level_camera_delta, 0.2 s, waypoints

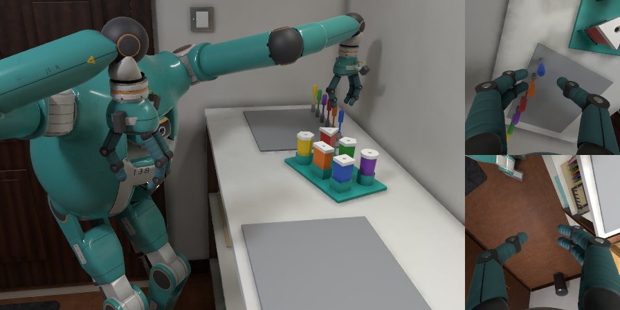R -164 366 662, 0 100 -1, 95 0 -30, 48, tips 0 -33 145, 12 32 147, -12 33 146. L 350 439 1296, 0 100 0, -86 0 -51, 46, tips 0 32 145, 12 -31 147, -12 -31 146. Base. Camera 1434, 0 44 90, 100 -1 0

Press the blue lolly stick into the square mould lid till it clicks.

R500500500t500500500i500500500m500500500 L501519498499500499501t500500500i500500500m500500500 B500500500
